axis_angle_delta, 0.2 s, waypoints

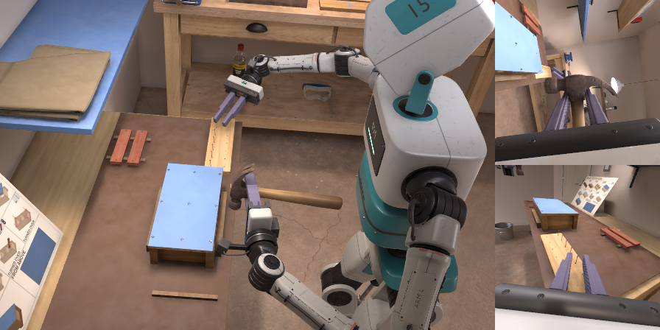R 532 -393 910, 47 81 -34, 86 -50 0, 24. L 434 87 1085, 17 -99 0, 0 -1 100, 31. Base. Camera 457 1022 1974, -1 -75 -66, -100 -4 6

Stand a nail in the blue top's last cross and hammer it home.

right position: 0.2 0.6 -0.3; rotation: 0.12 0.24 -0.96 0.9; gripper: 1.7
left position: -0.1 0.0 0.2; rotation: 0.57 -0.19 -0.80 0.3; gripper: 0.0
base: 0.0 0.0 0.0
